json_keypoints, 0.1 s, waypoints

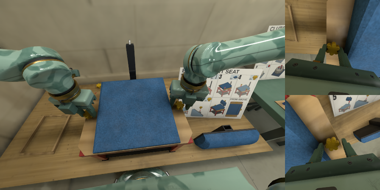R 374 -185 224, 0 -1 -100, -25 -97 1, 55. L 375 184 227, -1 -1 -100, -16 -99 1, 35. Base. Camera 174 -9 568, 62 -7 -78, -11 -99 0
{"right": {"points": [374.1, -184.5, 344.0, 383.2, -148.9, 223.7, 364.4, -221.9, 224.3]}, "left": {"points": [375.8, 184.9, 347.2, 370.6, 156.7, 227.4, 379.6, 211.3, 227.0]}, "base": [0.0, 0.0, 0.000]}

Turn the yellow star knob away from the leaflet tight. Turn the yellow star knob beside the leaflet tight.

{"right": {"points": [373.6, -184.4, 343.6, 384.0, -147.7, 223.6, 364.8, -221.6, 223.7]}, "left": {"points": [377.9, 187.4, 348.7, 374.7, 162.3, 229.0, 382.7, 209.2, 228.5]}, "base": [0.0, -0.3, -0.001]}
